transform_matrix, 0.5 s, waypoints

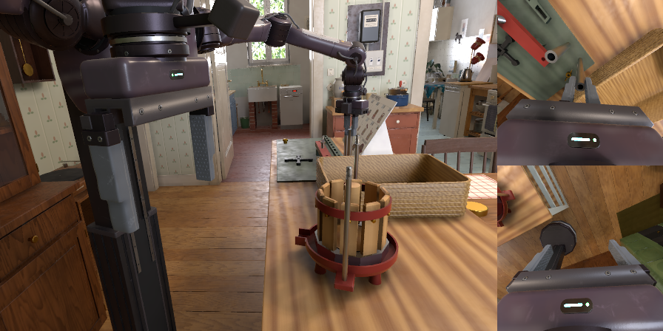R 392 -349 337, 0 0 -100, 0 -100 0, 110. L 438 631 182, 0 0 -100, 91 -42 0, 18. Base. Camera 584 -566 447, -42 85 -31, 91 42 -6
right matrix: 1.000 0.000 -0.002 0.392 0.000 -1.000 -0.003 -0.349 -0.002 0.003 -1.000 0.337; gripper: 0.110
left matrix: 0.419 0.908 -0.005 0.438 0.908 -0.419 -0.001 0.631 -0.003 -0.004 -1.000 0.182; gripper: 0.018
base: 0.000 0.000 0.000

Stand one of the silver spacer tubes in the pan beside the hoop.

right matrix: 1.000 0.000 -0.002 0.392 0.000 -1.000 -0.002 -0.348 -0.002 0.002 -1.000 0.337
left matrix: 0.419 0.908 -0.005 0.439 0.908 -0.419 -0.001 0.631 -0.003 -0.004 -1.000 0.199; gripper: 0.000
